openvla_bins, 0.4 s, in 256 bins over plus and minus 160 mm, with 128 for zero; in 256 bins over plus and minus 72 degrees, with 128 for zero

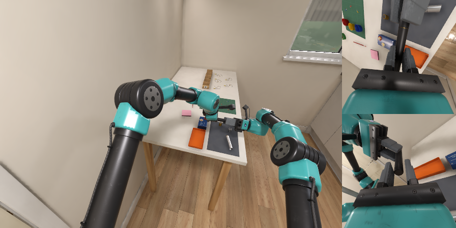R 323 40 860, -98 -19 5, 7 -7 100, 29. L 247 22 853, 37 44 82, -19 90 -39, 19. Camera 717, 0 -81 -59

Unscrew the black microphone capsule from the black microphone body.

128 128 128 87 120 130 0 128 128 128 128 128 128 1
